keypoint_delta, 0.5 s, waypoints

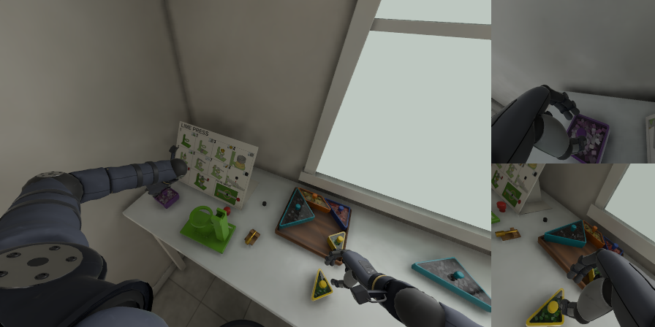R 260 618 173, -30 95 6, 7 -4 100, 34, tips 15 22 124, 23 71 125, 6 72 125, -10 40 66, -22 39 59. L -370 644 511, -11 95 29, 98 5 19, 34, tips 15 -22 125, 23 -72 126, 6 -71 126, -10 -40 66, -22 -39 59. Base. Camera 1596, 0 69 72, 100 0 0

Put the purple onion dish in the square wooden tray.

R485500478498500511504500501t500500500i500500500m500500500r500500500l500500499 L500500500495500499504500501t500501500i500499500m500500500r500500500l500500500 B500500500
